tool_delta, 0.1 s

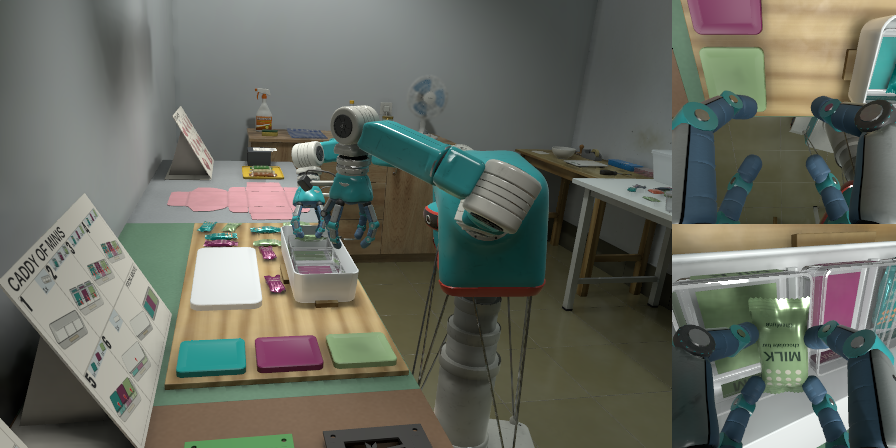R -46 456 1365, 7 91 -42, -62 -29 -73, 50, tips 0 -33 123, 28 0 123, 0 30 123, -31 0 123. L 41 334 992, 0 100 0, -83 0 56, 57, tips 0 35 123, 35 0 123, 0 -35 123, -35 0 123. Base. Camera 1323, 2 30 95, 100 -5 0

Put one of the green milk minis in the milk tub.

R493494521500500500485t500505499i489503496m500489496r511503497 L500500500500500500501t500500500i501500500m500500500r500500500 B500500500
